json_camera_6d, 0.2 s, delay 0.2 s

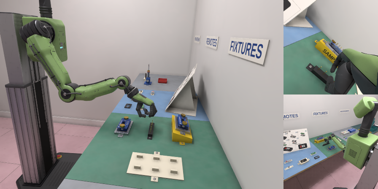R 29 122 963, 8 99 15, 99 -6 -11, 4, tips 18 33 106, 18 60 108, 6 43 74, -10 40 66. Base. Camera 475, 4 -95 -31
{"arm": {"position": [0.029, 0.122, 0.963], "rotation": [0.094, -0.161, 0.982, 0.993, -0.062, -0.105], "gripper": 0.004, "thumb": [0.018, 0.033, 0.106], "index": [0.018, 0.060, 0.108], "middle": [0.006, 0.043, 0.074], "ring": [-0.010, 0.040, 0.066]}, "base": [0.000, 0.000, 0.000]}

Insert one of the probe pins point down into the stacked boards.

{"arm": {"position": [0.060, 0.118, 0.975], "rotation": [-0.060, -0.065, 0.996, 0.990, -0.133, 0.051], "gripper": 0.004, "thumb": [0.018, 0.033, 0.107], "index": [0.018, 0.061, 0.108], "middle": [0.006, 0.043, 0.074], "ring": [-0.010, 0.040, 0.067]}, "base": [0.000, 0.000, 0.000]}
